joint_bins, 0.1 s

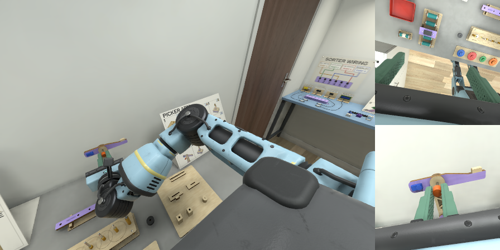R joints 102 7 -121 97 -4 -94 -59, 585 -9 193, 100 -3 0, -3 -100 0, 14. L joints 5 128 25 102 130 -93 24, 373 400 418, 0 0 -100, 0 -100 0, 110. Torso joints 493. Base. Head -37 35. Camera 117 -53 578, 66 -49 -57, -60 -80 0

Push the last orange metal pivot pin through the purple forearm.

128 128 129 127 129 130 127 0 128 128 128 128 128 128 128 255 128 128 128 128 128 128
